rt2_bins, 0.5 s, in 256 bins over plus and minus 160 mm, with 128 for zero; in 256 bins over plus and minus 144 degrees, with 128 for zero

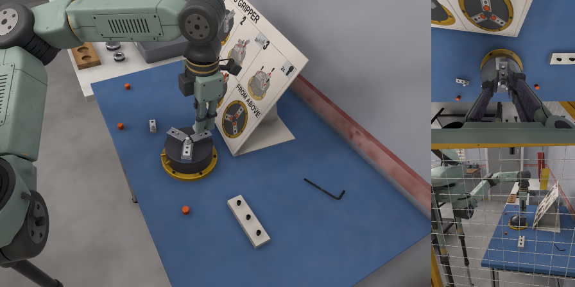R 635 98 127, 0 0 -100, -1 -100 0, 15. Camera 419 -334 601, 33 57 -75, 88 -47 4

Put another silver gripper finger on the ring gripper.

0 127 130 121 128 128 128 255
